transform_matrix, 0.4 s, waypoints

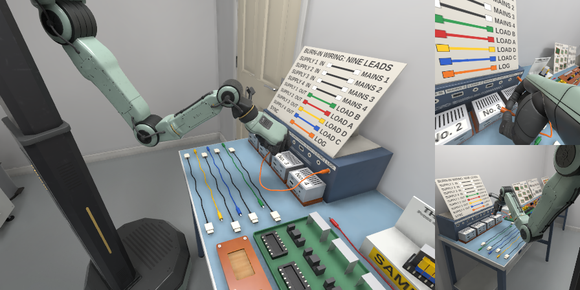R 390 -576 133, 33 2 -94, 5 -100 0, 0, tips 23 43 129, 25 65 131, 8 54 75, -13 52 67. Base. Camera -209 -826 547, 64 55 -53, 63 -77 -4
matrix: 0.943 0.050 0.328 0.390 0.047 -0.999 0.015 -0.576 0.329 0.001 -0.944 0.133; gripper: 0.000; thumb: 0.023 0.043 0.129; index: 0.025 0.065 0.131; middle: 0.008 0.054 0.075; ring: -0.013 0.052 0.067
base: 0.000 0.000 0.000

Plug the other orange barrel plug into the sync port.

matrix: 0.879 -0.379 0.290 0.373 -0.360 -0.925 -0.120 -0.651 0.313 0.001 -0.950 0.143; thumb: 0.026 0.066 0.115; index: 0.030 0.044 0.116
